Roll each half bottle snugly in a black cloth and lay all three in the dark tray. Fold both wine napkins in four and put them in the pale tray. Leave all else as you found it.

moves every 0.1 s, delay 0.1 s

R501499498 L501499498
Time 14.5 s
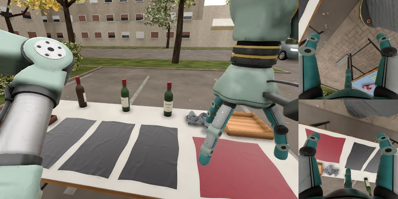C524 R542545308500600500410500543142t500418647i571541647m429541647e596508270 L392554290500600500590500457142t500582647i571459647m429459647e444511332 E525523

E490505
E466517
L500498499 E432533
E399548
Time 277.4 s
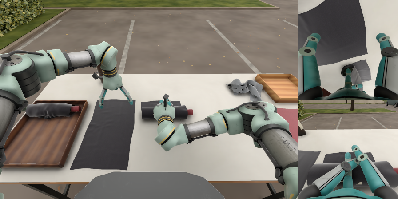C545 R517621373500522598586549489032t500534629i513512656m482509657e583584316 L460623378500600500483500599142t500582646i571459647m429459647e418550322 E500545

R500502515
R500501514
R501502515m494504500
R501502515
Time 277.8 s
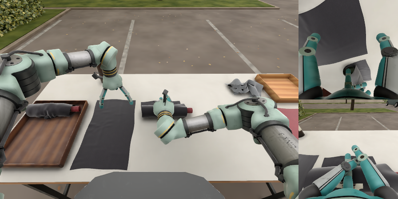C545 R517621379500522598586549489033t500534629i513512656m480510657e582581318 L460623378500600500483500599142t500582646i571459647m429459647e418550322 E500545

R501501515
R501500515m496503500
R501500515m496503499
R500500515m495503499
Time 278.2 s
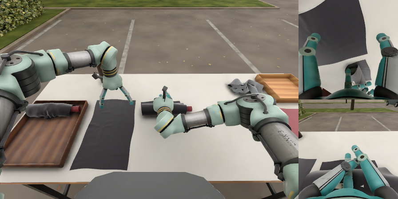C545 R517621385500522597586549489032t500534629i513512656m482509656e581578319 L460623378500600500483500599142t500582646i571459647m429459647e418550322 E500545

R500501513
R500504510m495503499
R501505507m490506501
Rm489507501
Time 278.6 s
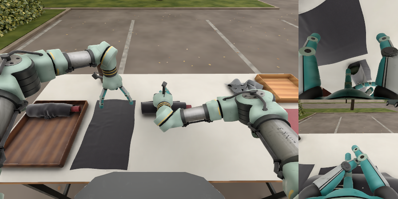C545 R517620391500523597586549489030t500534629i513512656m485508654e579576320 L460623378500600500483500599142t500582646i571459647m429459647e418550323 E500545

Rm494503501
R501506498m497502501
hold
Rm497501502
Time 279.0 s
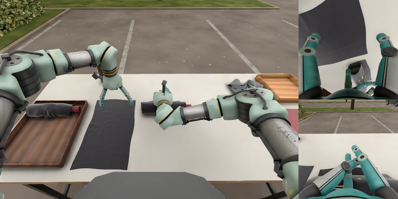C545 R517620391500523597586549488031t500534629i513512656m483509654e579576320 L460623378500600500483500599142t500582646i571459647m429459647e418550323 E500545

R501498499500500500500
R501495497502499500500m497502501
R501491494503499499500m498501501
R500490489m502499500
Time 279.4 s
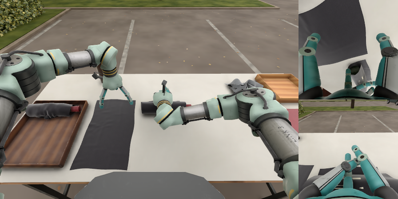C545 R517620391499523597586549489032t500534629i513512656m481510656e580575320 L460623378500600500483500599142t500582646i571459647m429459647e418550322 E500545

R500490483502499499500m504498500
R500493476
R500497472501500500500
R500501469
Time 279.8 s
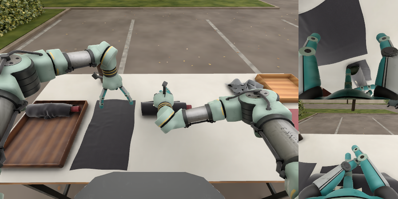C545 R517617384498521598587548491030t500534629i513512656m484509656e583577318 L460623378500600500483500599142t500582646i571459647m429459647e418550322 E500545

R500505471
R500509476
R500512483
R500513491
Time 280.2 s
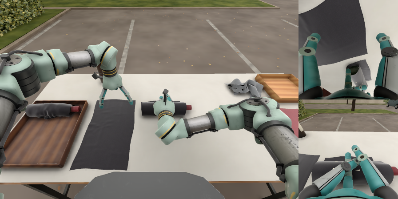C545 R517620375499521598587548491030t500534629i513512656m485508656e584584316 L460623378500600500483500599142t500582646i571459647m429459647e418550322 E500545

R500511496
R500508498m498501500
Rm497501501
Rm494503502
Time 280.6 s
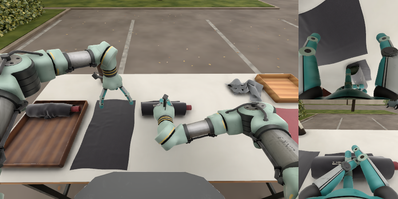C545 R517623374499520598587548491023t500534629i513512656m494503653e583586315 L460623378500600500483500599142t500582646i571459647m429459647e418550322 E500545

Rm491504503
Rm490505503
R500502500m488506503
R500501502m487506503
R500501506m486507504
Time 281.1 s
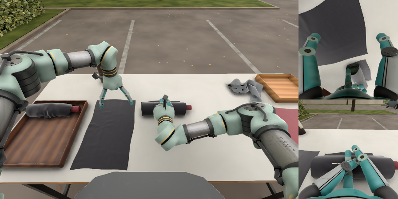C545 R517623374499521598587548491022t500534629i513512656m495503652e583585316 L460623378500600500483500599142t500582646i571459647m429459647e418550322 E500545

R500501510
R500501513m484508504 L500499500
R500502515m484508504
R500502514m483508504
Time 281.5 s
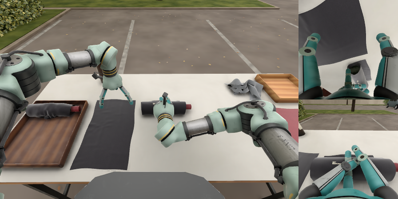C545 R517622378499520598587548491024t500534629i513512656m492504653e582583317 L460623378500600500483500599142t500582646i571459647m429459647e418550323 E500545

R500502514m482509504
R500502514
R500502515m485507502
R500501514m488506501
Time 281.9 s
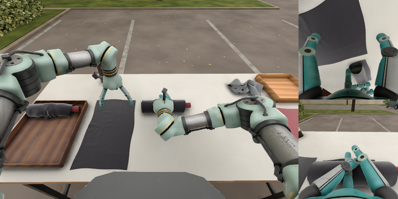C545 R517621384499521598587548491030t500534629i513512656m485508656e581580318 L460623378500600500483500599142t500582646i571459647m429459647e418550323 E500545

R500501515m484508501
R500501515
R500501514m485509501
R500502514m485508500
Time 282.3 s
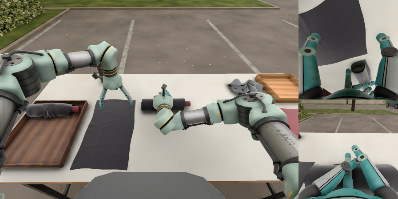C545 R517621389499521598587548491032t500534629i513512656m482509656e580578319 L460623378500600500483500599142t500582646i571459647m429459647e418550322 E500545

R500502514m486508500
R500503514
R500507514m486508500
R500507514m487507501
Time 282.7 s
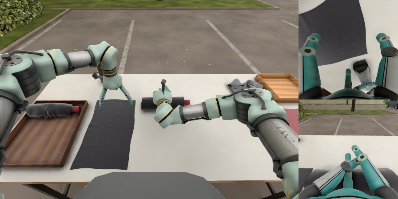C545 R517619396499521598587548491031t500534629i513512656m482509655e578575321 L460623378500600501483500599142t500582646i571459647m429459647e418550323 E500545

R500505514m488507501
R500504513
R501503513m490506502
R501502513m492504502
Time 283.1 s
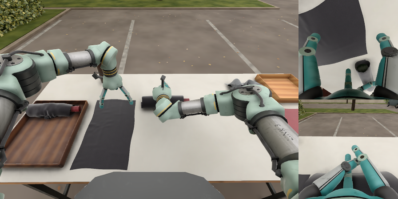C545 R517619401499522598587548490034t500534629i513512656m478512655e576573322 L460623378500600500483500599142t500582646i571459647m429459647e418550322 E500545

R501501513m495503501
R500500513m499501500
R500500511m501500500
R500500507m503499500
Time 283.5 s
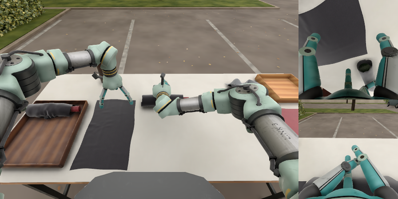C545 R517620406499522598587548490037t500534629i513512656m474514656e573573322 L460623378500600500483500599142t500582646i571459647m429459647e418550322 E500545

Rm504498500
Rm505498500
Rm505498500
Rm505497499
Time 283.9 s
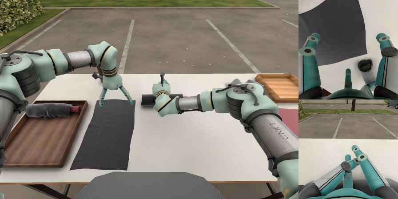C545 R516620407499521598587548491035t500534629i513512656m478512657e573573322 L460623378500600500483500599142t500582646i571459647m429459647e418550322 E500545

Rm506496499
Lt500499500i499500500
R501495498 Lt500490500i492505500m508504499
R501490496 L501498498t500487500i490506500m510506499
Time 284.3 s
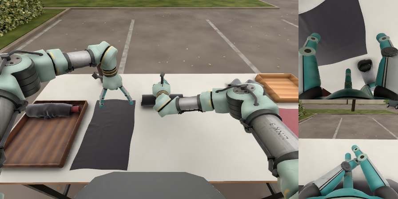C545 R516620407499521598587548491030t500534629i513512656m484509656e573573322 L460623378500600500483500599142t500581646i570459647m429459647e418550322 E500545

R502483494 L501496498i491505500m509505499
R503478491 L502495498t500500501i498501501m501501501
R506475487501500498500 L503494499t500494502i491505502m508505503
R509474483502500496500 L504494499501501500500t500501500i499501500m501501500
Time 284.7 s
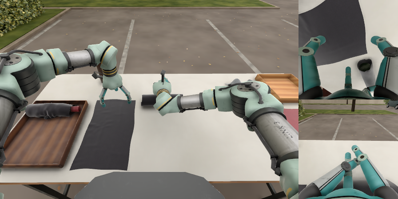C545 R517614405499521598587548491030t500534629i513512656m484508656e577569322 L461622378500600500483500599126t500571647i561465647m438465647e418549322 E500545

R515475481503499493500 L506494499502501501500t500499499
R521477479504499490500 L508494499502501501500t500499499i499501499m501500499
R528479478505499488500 L511494500502502501500t500490501i488507501m511506501
R533482477506499488500 L513494501502502500500t500497500i497501500m503502500
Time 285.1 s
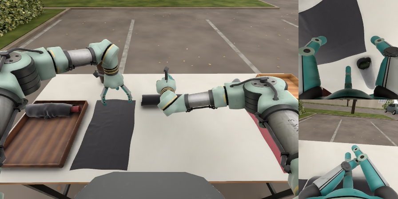C545 R523606398500517598591540493030t500534629i513512656m485508656e585565320 L463621378500600502484498599117t500568647i557467647m442467647e420548322 E500545

R536483478506499489500 L515494501503502500500t500503499i505497499m496498499
R538485478505500489500e531487488 L517494501503502500500t500506499
R537485480505500489500 L519494501503502500500m495497499
R536486482505500489500 L521493502503502500500
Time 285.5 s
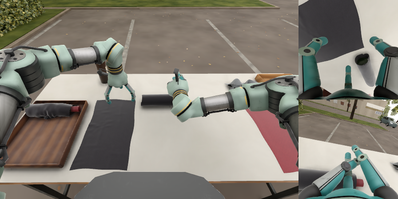C545 R536600391501511599596526496030t500534629i513512656m485508656e597560315 L468619379500600505487495599119t500568647i558466647m442466647e423547323 E500545

R536487484505499489500 L526492503503502501500
R538487485504499490500 L532492504504502501500
R539488485504499490500 L538492504504503501500
R539488486504500491500 L542492504504503500500
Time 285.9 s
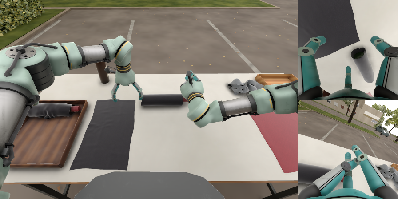C545 R550595385501505600599513499030t500534629i513512656m485508656e609556308 L478617381499600509489491599121t500569647i560466647m441466647e432546325 E500545

R535490488504500491500e528495478 L544493503504503500500
R531492490504500492500e527502477 L543495502504502500500
R527494491503499493500e524506477 L542497501504502500500
R523495492e521504479 L541499500504502500500
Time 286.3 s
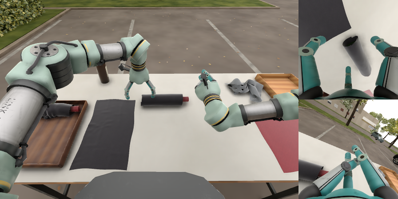C545 R562592381501501600600503499030t500534629i513512656m485508656e619555300 L494614383499599514493486599121t500569647i560466647m441466647e445546327 E500545

R520495493 L540502499504503500500
R518496494500500500500 L538505498503503500500
R515496495 L535506498503502500500
R511497496e508502490 L531506498503501500500
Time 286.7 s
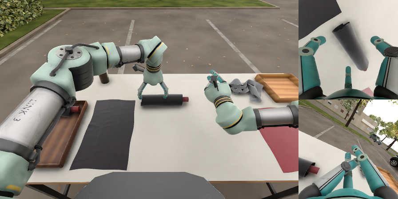C545 R570591379500500600600500500030t500534629i513512656m485508656e625555293 L509616383499598518496482598121t500569647i560466647m441466647e458548326 E500545

R507498497e507503492 L524505498502501500500
R504498498e505505494 L518503498502501500500
R502498499e502505497 L511502498
R500498499
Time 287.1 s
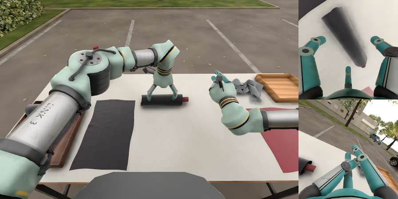C545 R573591378500500600600501500030t500534629i513512656m485508656e627556291 L518618383499598520498480598121t500569647i560466647m441466647e465550325 E500545

hold
hold
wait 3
L497499498
hold
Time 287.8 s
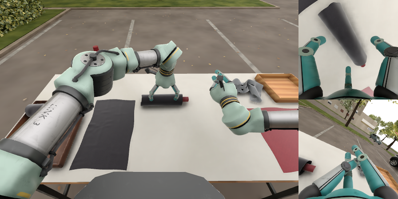C545 R573591378500500600600501500030t500534629i513512656m485508656e627557290 L519618383499598521498479598121t500569647i560466647m441466647e466550325 E500545

L497498498
hold
hold
hold
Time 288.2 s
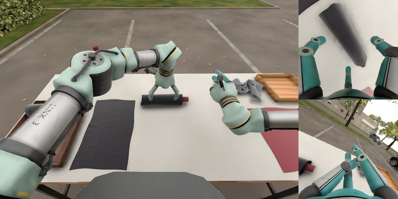C545 R573591378500500600600501500030t500534629i513512656m485508656e627557290 L518618383499598521498479598121t500569647i560466647m441466647e465550325 E500545

L499501498
L499504499
L499508499
L498510500
L498514500
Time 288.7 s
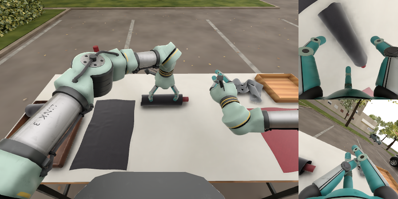C545 R573591378500500600600501500030t500534629i513512656m485508656e627557290 L518621383499598521498479598121t500569647i560466647m441466647e466552325 E500545

L498516500
L499518500500501500500
L498519500
L498519500
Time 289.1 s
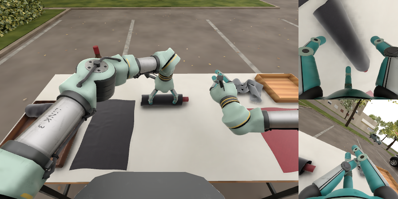C545 R573591378500500600600500500030t500534629i513512656m485508656e627557290 L518627384499598520498480598121t500569647i560466647m441466647e467557324 E500545

L498518500t500494500i497502500m503502500
L499516499i496502500m504502500
L499513499i496502500m504502500
L499510498t500498500i496502500m504502500
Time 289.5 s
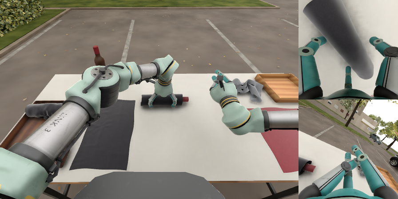C545 R573591378500500600600501500030t500534629i513512656m485508656e627557290 L518634384499598520499480598114t500564647i557467647m444468647e469561324 E500545

L499506498i497502500
L499503498t500499500
Lt500501500i497502500m503502500
L498499498t500494500i490506500m510506500
